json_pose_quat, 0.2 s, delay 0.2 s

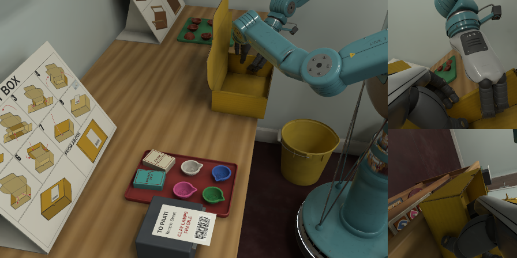R 495 -123 33, 47 2 -88, -5 100 0, 3, tips 18 42 122, 21 61 123, 3 60 126. L 536 -95 85, 5 -20 -98, -25 95 -21, 29, tips 15 -24 124, 21 -69 125, 4 -69 125. Base. Camera 443 1048 700, 17 -75 -64, -98 -22 0
{"right": {"position": [0.495, -0.123, 0.033], "rotation": [0.241, -0.026, 0.970, 0.006], "gripper": 0.003, "thumb": [0.018, 0.042, 0.122], "index": [0.021, 0.061, 0.123], "middle": [0.003, 0.060, 0.126]}, "left": {"position": [0.536, -0.095, 0.085], "rotation": [0.012, -0.127, 0.986, -0.104], "gripper": 0.029, "thumb": [0.015, -0.024, 0.124], "index": [0.021, -0.069, 0.125], "middle": [0.004, -0.069, 0.125]}, "base": [0.000, 0.000, 0.000]}

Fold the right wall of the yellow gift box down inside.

{"right": {"rotation": [0.239, -0.025, 0.971, 0.006], "gripper": 0.005, "thumb": [0.018, 0.041, 0.122], "index": [0.021, 0.063, 0.123], "middle": [0.003, 0.062, 0.126]}, "left": {"position": [0.536, -0.090, 0.068], "rotation": [0.011, -0.129, 0.988, -0.088], "gripper": 0.030, "index": [0.021, -0.070, 0.127], "middle": [0.005, -0.069, 0.125]}}
